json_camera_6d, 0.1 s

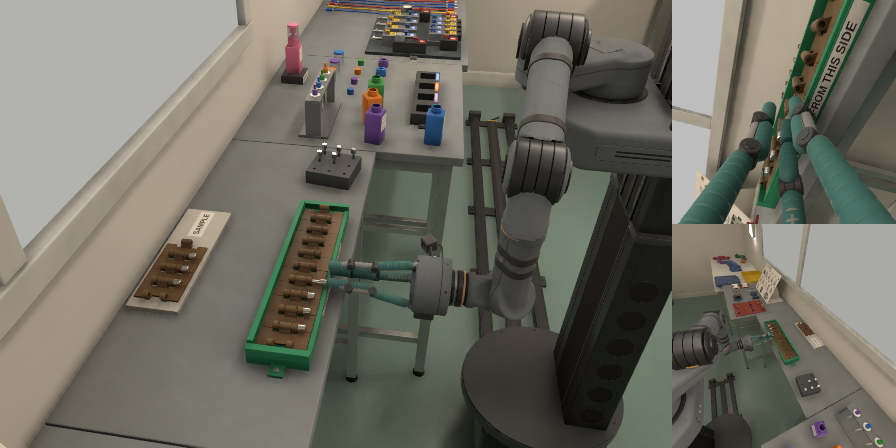R 0 87 1031, -99 -11 12, 13 -10 99, 19. Base. Camera 721, 0 -81 -59
{"arm": {"position": [0.000, 0.087, 1.031], "rotation": [0.097, -0.988, -0.116, 0.132, -0.103, 0.986], "gripper": 0.019}, "base": [0.000, 0.000, 0.000]}

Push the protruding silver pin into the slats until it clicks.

{"arm": {"position": [-0.015, 0.085, 1.035], "rotation": [0.101, -0.988, -0.119, 0.138, -0.105, 0.985], "gripper": 0.020}, "base": [0.000, 0.000, 0.000]}
